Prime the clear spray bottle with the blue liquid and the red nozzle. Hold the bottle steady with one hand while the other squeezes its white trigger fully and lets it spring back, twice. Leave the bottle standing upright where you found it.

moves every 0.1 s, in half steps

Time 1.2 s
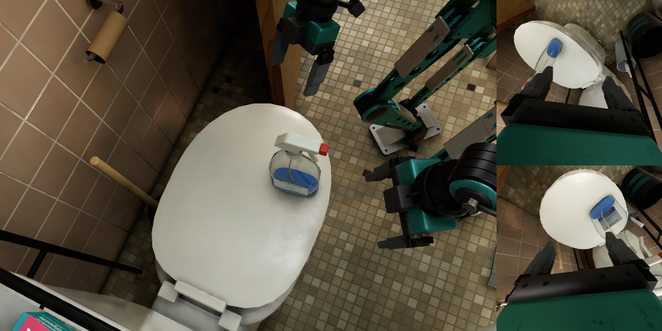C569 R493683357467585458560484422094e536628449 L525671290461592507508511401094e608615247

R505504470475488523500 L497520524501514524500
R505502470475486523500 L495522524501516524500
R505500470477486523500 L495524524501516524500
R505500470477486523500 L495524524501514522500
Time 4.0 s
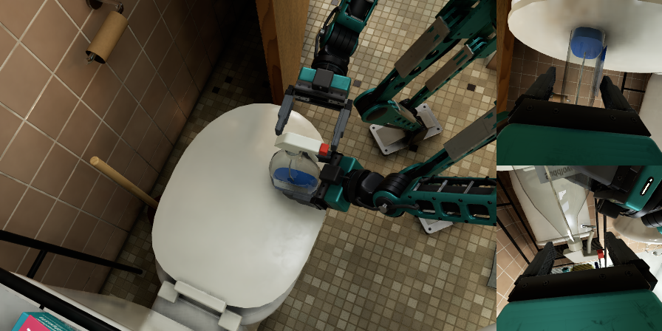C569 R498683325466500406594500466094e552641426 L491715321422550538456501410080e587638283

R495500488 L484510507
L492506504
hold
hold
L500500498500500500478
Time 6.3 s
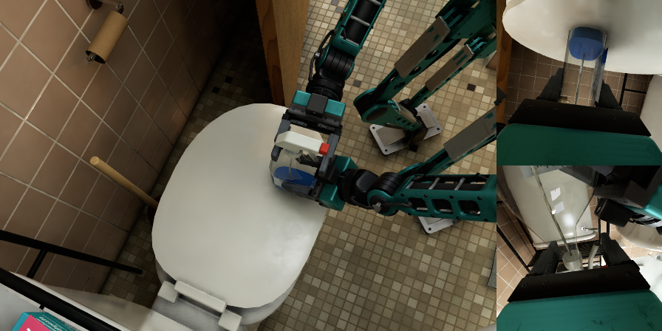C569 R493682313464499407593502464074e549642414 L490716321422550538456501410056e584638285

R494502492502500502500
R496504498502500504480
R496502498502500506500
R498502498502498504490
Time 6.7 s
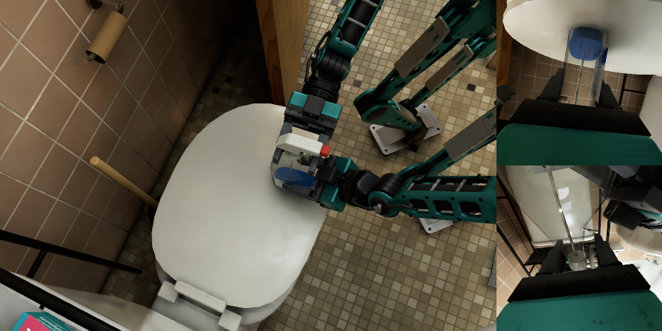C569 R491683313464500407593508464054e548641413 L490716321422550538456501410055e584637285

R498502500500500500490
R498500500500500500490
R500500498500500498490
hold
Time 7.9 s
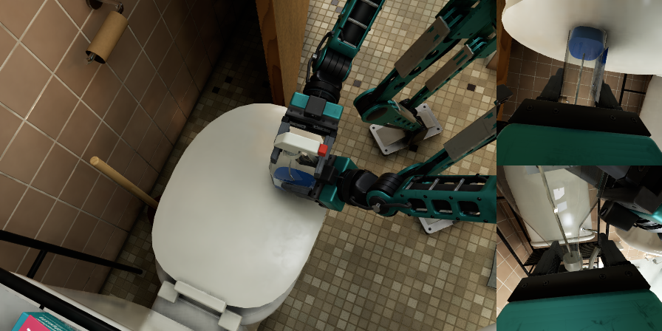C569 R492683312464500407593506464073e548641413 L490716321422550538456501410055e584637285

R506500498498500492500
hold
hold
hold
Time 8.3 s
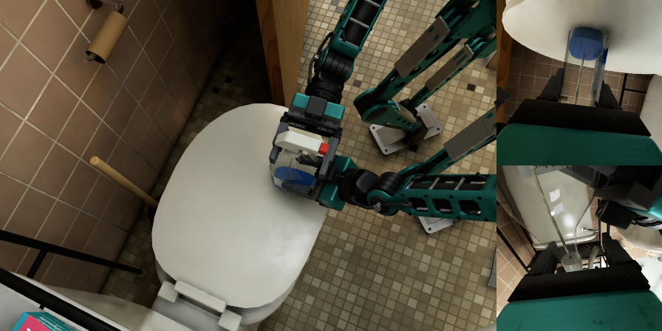C569 R493683312464500407593502464082e548641413 L490716321422550538456500410055e584638286

R500498500500500500496
hold
R500500500500500500485
R496502502500500504500
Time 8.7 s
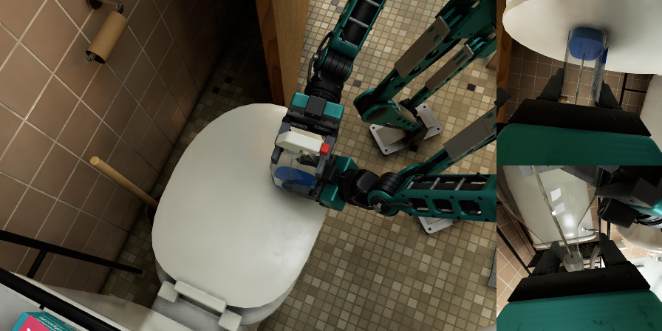C569 R492683312464500407593503464068e548641413 L490716321422550538456500410055e584638286

R496502502502500506481
R496502500502500506500 L498500500500500500500
R498502500500498502490
R498502502500500500490
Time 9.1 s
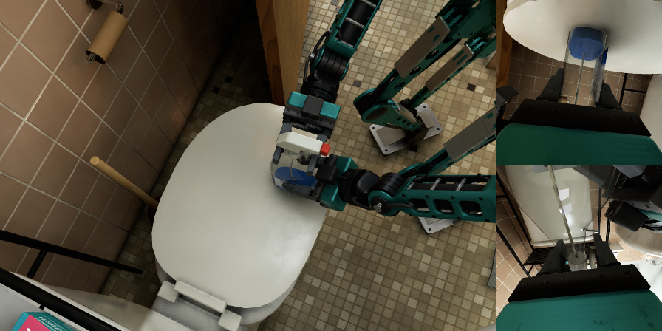C569 R491683313464500407593509464051e547641413 L490716321422550538456500410055e584638285

R500502500500500500490
R502502500500500498490
hold
R502500500
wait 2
R506500498498500496511
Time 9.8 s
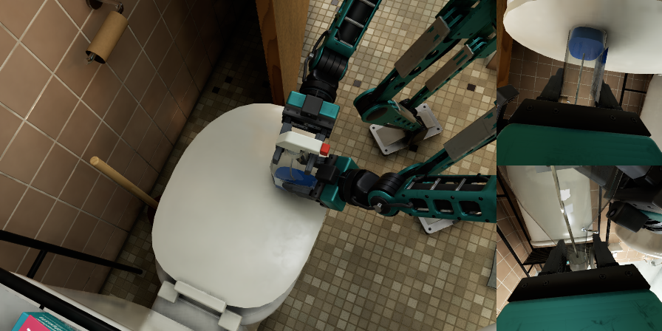C569 R491683313464500407593510464050e547641413 L490716321422550538456500410055e584638285

R510500496496500492523
R514500495495500488500
R506500498498502490516
R504498498498500492500
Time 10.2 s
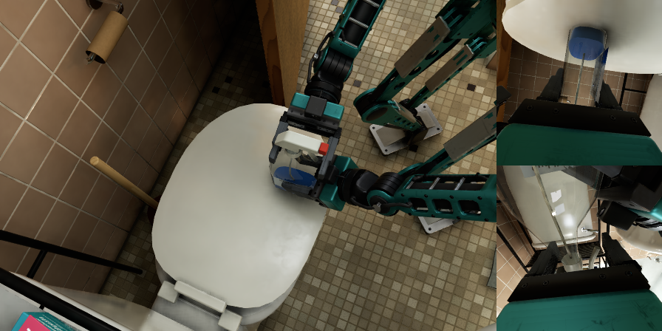C569 R493683312464500407593503464082e548641413 L490716321422549538456500410055e584638286

R504498502498500496513
R505500514
R511500530 L500500500500500500510
R518500549 L500500500500500500508
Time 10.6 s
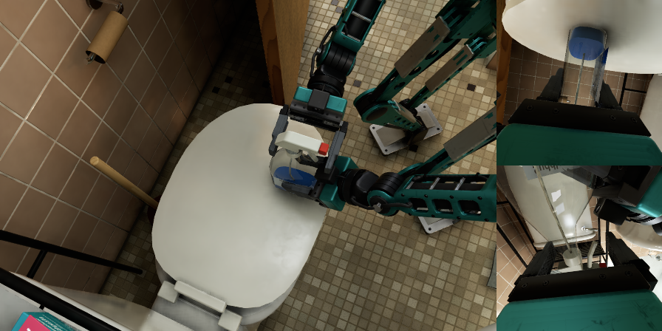C569 R495683316464500407593502464094e550642416 L490716321422549538456500410056e584638286

R525500567 L500500500500500498522
R531500581
R534500585 L502498498498500500525
R527500571 L504498498
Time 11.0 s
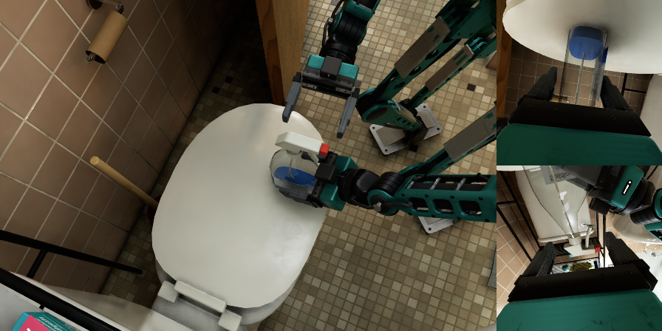C569 R502683334464500407593502464094e556640431 L490715321422550538456500410085e584638285

R518500551 L506496498500500500514
R509500526 L516490493
L527484487
L545472478
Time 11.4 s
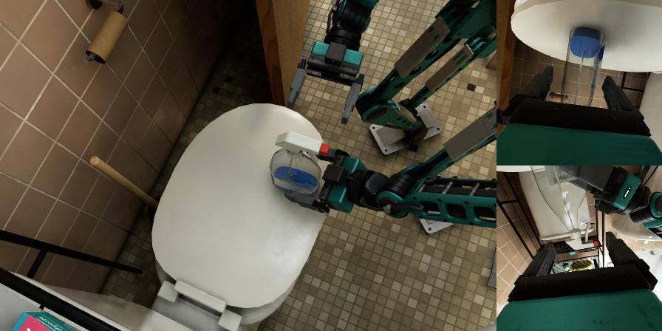C569 R504683339464500407593502464094e559638437 L495712319422550538456500410094e589637281

L561460471
L575454465
R500500500 L576452463
L563458467
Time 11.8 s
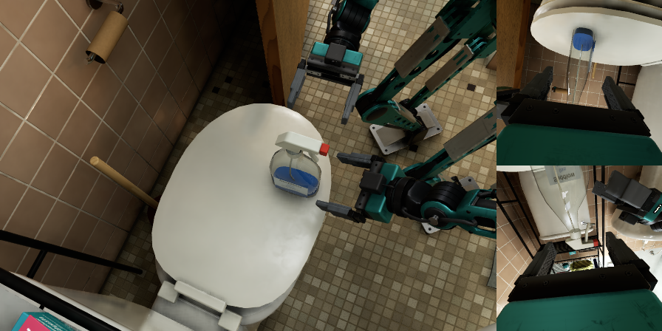C569 R503683339464500407593502464094e559638437 L511703311422550538456500410094e607633269

L545470478
R500500500 L524484489
hold
L500500500
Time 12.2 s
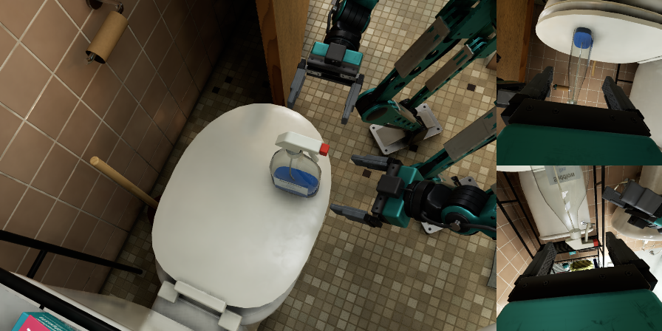C569 R503683339464500407593502464094e559638437 L515699309422550538456500410094e613630265

hold
L500500500
hold
hold
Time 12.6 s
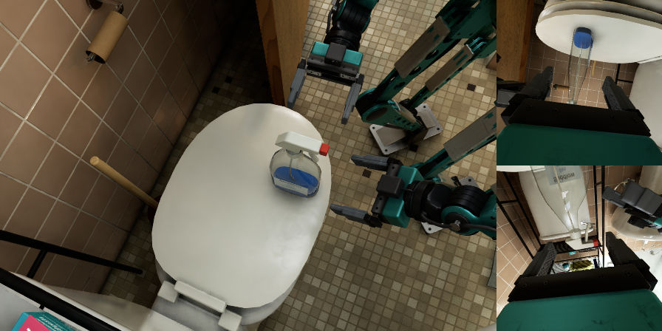C569 R503683339464500407593502464094e559638437 L515699309422550538456500410094e613630265

hold
hold
hold
hold
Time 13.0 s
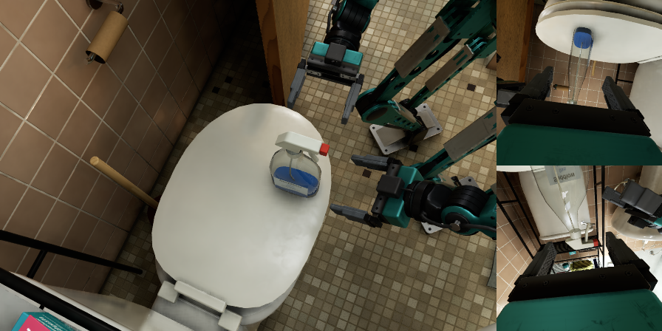C569 R503683339464500407593502464094e559638437 L515699309422550538456500410094e613630265

done
